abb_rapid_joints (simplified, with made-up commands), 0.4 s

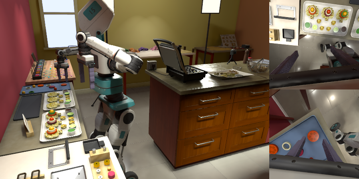R joints 95 116 -95 122 -92 91 -30, 229 -516 60, -1 0 -100, -59 81 1, 67. L joints 127 72 -91 115 -63 115 -131, 330 339 277, 0 0 -100, 0 -100 0, 128. Torso joints 366. Base. Camera 749 1414 648, -54 -77 -34, -82 57 0
T_ROB_R: MoveAbsJ [94.7,116.3,-95.2,122.1,-92.0,90.8,-30.3], v10, fine, tool0;
T_ROB_R: g_MoveTo 67.2;
T_ROB_L: MoveAbsJ [126.8,72.1,-90.6,115.1,-63.3,115.4,-130.8], v10, fine, tool0;
T_ROB_L: g_MoveTo 128.0;
Set_torso [365.8];
Set_base [0.0,0.0,0.0];

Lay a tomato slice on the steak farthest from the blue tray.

T_ROB_R: MoveAbsJ [94.3,117.0,-95.8,121.3,-92.6,89.6,-31.7], v30, fine, tool0;
Set_base [-0.1,0.0,0.0];
